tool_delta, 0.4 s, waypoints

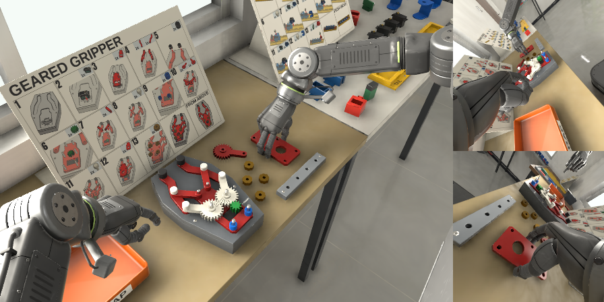R 125 689 683, 0 100 0, -68 0 -73, 56, tips 13 5 105, 20 74 106, 6 73 105, -9 36 47, -18 35 43. L -144 564 339, 0 100 0, -51 0 -86, 0, tips 27 -65 79, 24 -92 102, 4 -33 53, -8 -32 49, -19 -32 46. Base. Camera 701, 1 72 69, 100 -1 0

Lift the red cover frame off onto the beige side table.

R500500501500500500505t500497500i500503500m500503500r500500500l501499501 L500500500t500500500i500501500m500500500r500500500l500500501 B500500500
